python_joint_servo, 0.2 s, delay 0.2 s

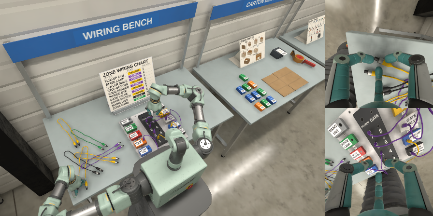R joints 96 35 -74 111 -128 135 -2, 438 -149 233, 0 0 -100, -87 -50 0, 33, tips 0 -25 146, 21 12 146, -21 12 146. L joints 70 88 -88 122 -127 89 47, 320 454 17, 0 0 -100, 79 61 0, 27, tips 0 23 132, 18 -10 132, -18 -10 132. Torso joints 373. Base. Camera -242 334 1332, 49 -40 -77, -54 -84 9
right.servo_j([1.672, 0.618, -1.289, 1.946, -2.239, 2.352, -0.030])
right.gripper.move(0.033)
right.move_thumb(0.000, -0.025, 0.146)
right.move_index(0.021, 0.012, 0.146)
right.move_middle(-0.021, 0.012, 0.146)
left.servo_j([1.214, 1.537, -1.538, 2.121, -2.214, 1.546, 0.816])
left.gripper.move(0.027)
left.move_thumb(0.000, 0.023, 0.132)
left.move_index(0.018, -0.010, 0.132)
left.move_middle(-0.018, -0.010, 0.132)
torso.move(0.373)
base.move(0.000, 0.000, 0.000)

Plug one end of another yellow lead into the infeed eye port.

right.move_index(0.022, 0.012, 0.146)
right.move_middle(-0.022, 0.012, 0.146)
left.servo_j([1.210, 1.535, -1.540, 2.119, -2.215, 1.540, 0.820])
left.gripper.move(0.030)
left.move_thumb(0.000, 0.022, 0.132)
left.move_index(0.020, -0.012, 0.133)
left.move_middle(-0.020, -0.012, 0.133)
